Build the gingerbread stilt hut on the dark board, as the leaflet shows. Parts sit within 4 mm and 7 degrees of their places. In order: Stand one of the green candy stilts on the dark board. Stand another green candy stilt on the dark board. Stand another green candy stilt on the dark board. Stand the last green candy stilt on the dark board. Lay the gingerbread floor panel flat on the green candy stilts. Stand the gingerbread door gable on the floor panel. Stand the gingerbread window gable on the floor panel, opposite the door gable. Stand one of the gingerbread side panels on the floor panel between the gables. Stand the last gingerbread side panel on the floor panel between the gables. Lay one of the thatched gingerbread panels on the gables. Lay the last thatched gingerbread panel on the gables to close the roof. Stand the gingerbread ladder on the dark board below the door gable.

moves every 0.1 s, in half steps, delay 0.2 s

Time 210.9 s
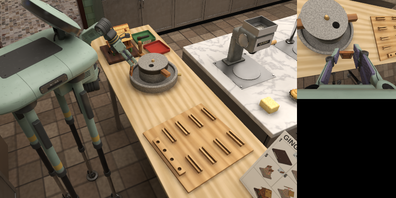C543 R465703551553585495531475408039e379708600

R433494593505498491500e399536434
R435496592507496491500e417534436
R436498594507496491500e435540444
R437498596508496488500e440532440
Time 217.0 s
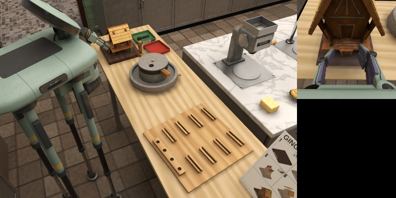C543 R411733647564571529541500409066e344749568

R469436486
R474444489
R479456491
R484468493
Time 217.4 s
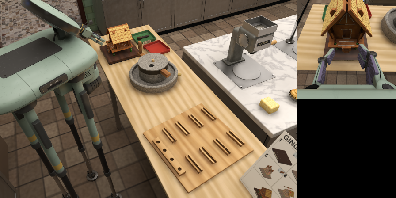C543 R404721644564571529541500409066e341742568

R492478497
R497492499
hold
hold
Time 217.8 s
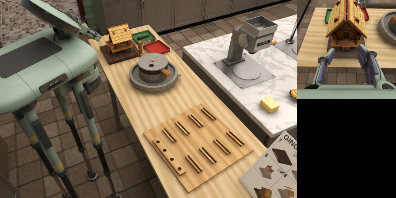C543 R401713642564571529541500409066e339736568

hold
hold
hold
hold
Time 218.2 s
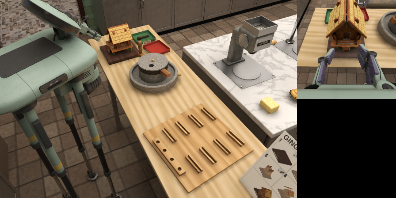C543 R401713642564571529541500409066e339736568

hold
hold
hold
hold
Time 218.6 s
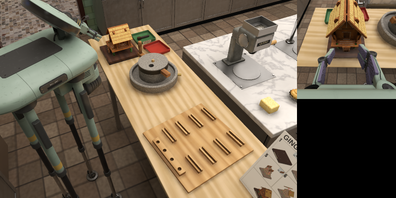C543 R401713642564571529541500409066e339736568

done
